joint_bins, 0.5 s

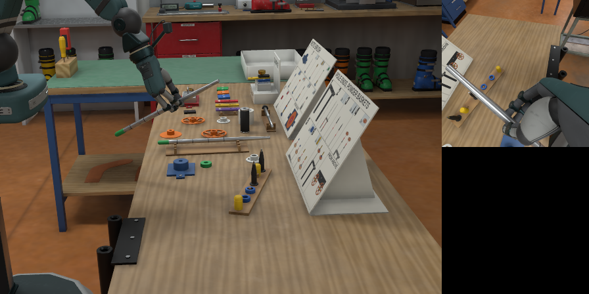R joints 22 18 117 20 91, 566 -164 235, 55 43 -71, -7 -83 -55, 8, tips 15 36 124, 25 58 125, 5 59 125. Torso joints 618. Base. Camera 644 -1673 631, 2 94 -33, 100 -3 -2

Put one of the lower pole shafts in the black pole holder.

159 100 176 47 126 0 128 128 128 128 128 128 128 128 128 128 128 128 128
